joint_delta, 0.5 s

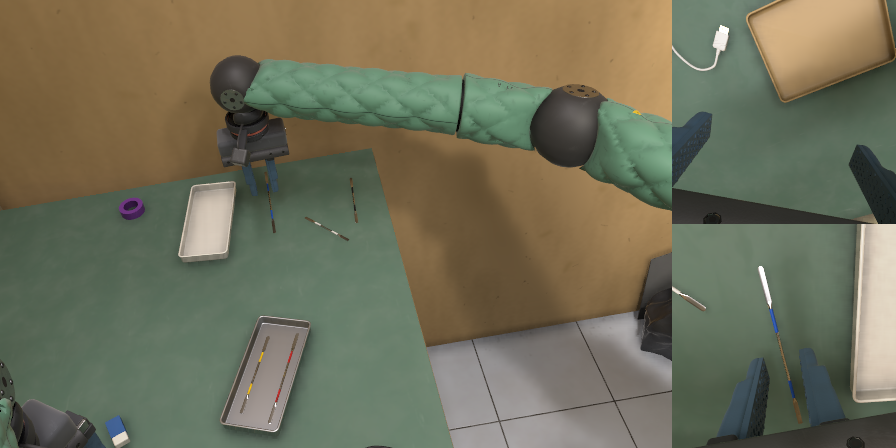R joints 86 29 -73 49 77 -98 73, 1054 -350 50, 0 0 -100, 81 58 0, 26. L joints 104 44 -89 86 99 -101 43, 869 282 216, 0 0 -100, 0 100 0, 110. Torso joints 483. Camera 462 375 826, 38 -61 -69, -89 -44 -11

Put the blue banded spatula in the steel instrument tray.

R481497503480490521482500
